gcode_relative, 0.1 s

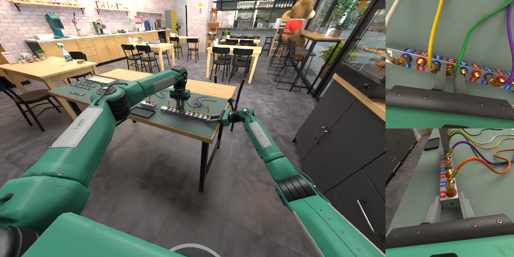R 767 90 20, 12 92 -38, 99 -13 0, 35. L 798 279 50, -1 0 -100, -6 -100 0, 15. Camera 139 23 471, 74 20 -64, 26 -97 0

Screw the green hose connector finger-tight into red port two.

T1 G91 G1 X0.0 Y0.0 Z0.0 A0.0 B0.0 C0.0 S24.4
T2 G91 G1 X0.0 Y0.0 Z0.0 A0.0 B0.0 C-12.0 S8.2
